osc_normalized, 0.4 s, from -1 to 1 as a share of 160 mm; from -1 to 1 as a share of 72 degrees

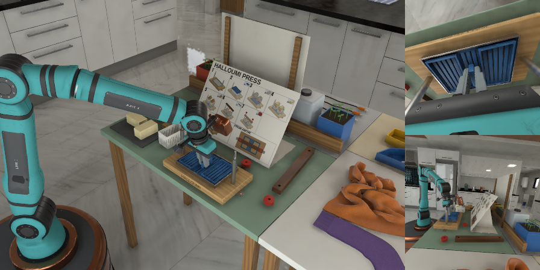R 680 -224 62, 19 7 -98, -37 93 0, 12. Camera 242 -1135 913, 35 73 -59, 90 -43 0

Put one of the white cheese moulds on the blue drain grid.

[-0.004, 0.003, 0.048, -0.003, 0.001, 0.000, 0.56]
